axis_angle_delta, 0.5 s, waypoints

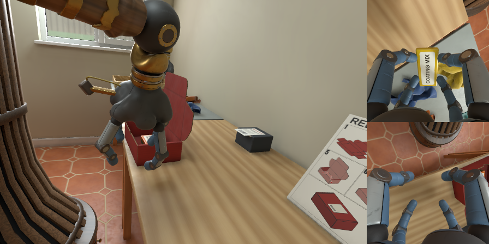R 512 -348 149, -13 30 -94, 70 70 13, 92, tips 0 -56 179, 55 0 179, 0 55 179, -55 0 179. L 558 328 162, -8 -1 -100, -89 -45 7, 68, tips 0 43 178, 45 -1 178, 1 -44 178, -45 1 178. Base. Camera 566 -811 380, 12 94 -31, 99 -9 10

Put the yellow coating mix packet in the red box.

right position: 0.2 -0.1 -0.1; rotation: 0.77 0.63 0.10 0.1; gripper: 9.2; thumb: 0.0 0.0 0.0; index: 0.0 0.1 0.0; middle: 0.0 0.0 0.0; ring: 0.0 0.0 0.0
left position: -10.3 -10.7 -0.6; rotation: 0.21 0.85 0.48 26.4; gripper: 5.3; thumb: 0.0 -0.8 -0.2; index: -1.2 0.8 -0.4; middle: -0.5 1.0 -0.3; ring: 0.9 -0.5 -0.3
base: 0.0 0.0 0.0
